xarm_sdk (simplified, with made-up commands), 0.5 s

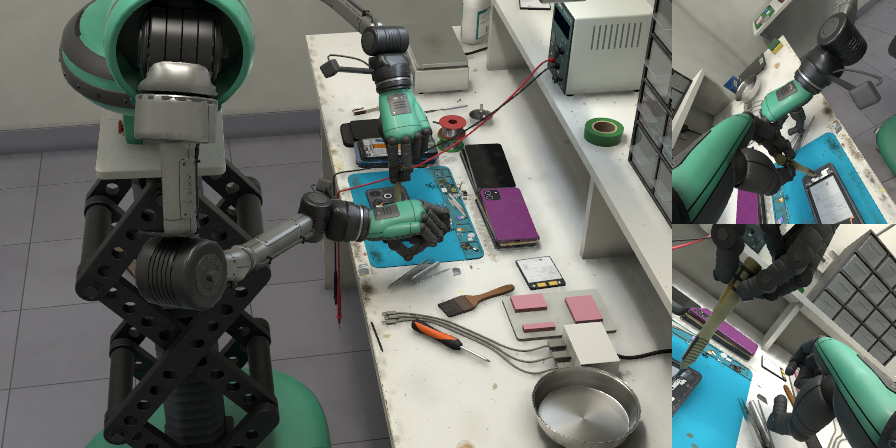R 399 -94 815, 62 1 -79, 79 2 62, 16, tips 17 25 106, 17 68 107, 6 44 74, -10 41 66, -21 39 60. L 352 14 894, 5 -5 -100, -8 100 -6, 4, tips 15 -38 124, 23 -57 125, 6 -58 124, -10 -43 56, -22 -42 51. Base. Camera 75 -1509 1888, 9 81 -58, 99 -12 -1
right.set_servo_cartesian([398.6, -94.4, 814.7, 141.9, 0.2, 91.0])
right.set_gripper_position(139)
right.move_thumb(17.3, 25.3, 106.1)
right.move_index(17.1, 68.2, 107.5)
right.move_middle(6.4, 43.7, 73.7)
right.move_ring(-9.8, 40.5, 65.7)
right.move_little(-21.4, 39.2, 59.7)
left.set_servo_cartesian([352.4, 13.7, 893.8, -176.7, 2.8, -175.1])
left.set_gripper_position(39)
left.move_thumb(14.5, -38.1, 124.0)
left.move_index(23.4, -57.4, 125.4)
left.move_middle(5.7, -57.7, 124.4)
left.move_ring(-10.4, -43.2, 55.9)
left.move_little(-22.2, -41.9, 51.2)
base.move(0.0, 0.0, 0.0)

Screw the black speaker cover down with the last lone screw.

right.set_servo_cartesian([398.4, -94.3, 814.6, 141.9, 0.2, 91.0])
right.move_thumb(17.4, 24.8, 106.7)
right.move_index(17.3, 68.3, 107.9)
right.move_middle(6.4, 43.7, 73.8)
right.move_ring(-9.8, 40.6, 65.9)
right.move_little(-21.3, 39.4, 59.5)
left.set_servo_cartesian([351.5, 9.7, 893.4, -176.7, 2.0, -120.4])
left.set_gripper_position(0)
left.move_thumb(15.3, -45.4, 121.2)
left.move_index(22.4, -51.4, 123.4)
left.move_middle(6.7, -54.7, 123.4)
left.move_ring(-10.5, -43.3, 55.5)
left.move_little(-21.8, -41.9, 51.4)
base.move(-0.1, 0.0, 0.0)
